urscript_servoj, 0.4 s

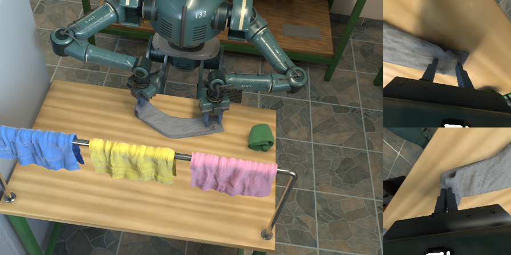R joints 86 41 -97 126 -96 87 -61, 328 -131 845, -4 -5 -100, 54 84 -7, 4. L joints 64 48 -80 130 61 -95 101, 355 164 817, 16 6 -99, -37 93 -1, 44. Torso joints 331. Base. Camera 1476 117 2210, -61 -2 -79, -12 99 7
servoj([1.5046, 0.7100, -1.6971, 2.2069, -1.6764, 1.5203, -1.0647]) # right
rq_move(246) # right
servoj([1.1092, 0.8291, -1.3930, 2.2657, 1.0627, -1.6644, 1.7688]) # left
rq_move(154) # left
set_torso([0.331])
set_base([0.000, 0.000, 0.0000])

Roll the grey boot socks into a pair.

servoj([1.5374, 0.5508, -1.6920, 2.0550, -1.5592, 1.6379, -1.0599]) # right
rq_move(255) # right
servoj([1.1083, 0.8285, -1.3945, 2.2642, 1.0608, -1.6638, 1.7683]) # left
set_base([0.000, 0.000, 0.0001])
